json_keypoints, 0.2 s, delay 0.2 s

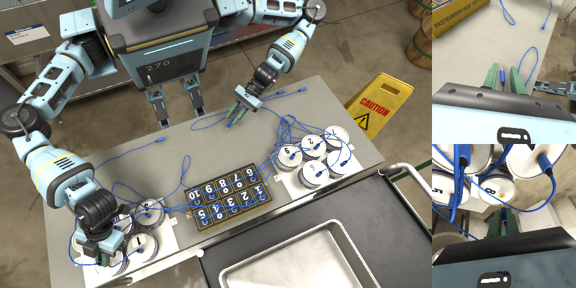R 693 -394 119, 43 -36 -83, 65 76 0, 12. L 364 150 49, 30 -76 -57, -93 -36 0, 27. Base. Camera 825 -92 876, -41 15 -90, 37 93 -1
{"right": {"points": [641.6, -350.2, 218.0, 683.3, -405.7, 118.9, 703.7, -381.6, 119.0]}, "left": {"points": [328.3, 241.7, 117.8, 342.0, 141.8, 48.8, 385.4, 158.6, 48.9]}, "base": [0.0, 0.0, 0.000]}

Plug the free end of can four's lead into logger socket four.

{"right": {"points": [644.4, -352.5, 206.4, 689.8, -403.6, 107.3, 702.7, -388.3, 107.3]}, "left": {"points": [321.0, 240.6, 102.1, 337.7, 141.2, 33.0, 380.6, 159.3, 33.0]}, "base": [0.0, -0.1, 0.000]}
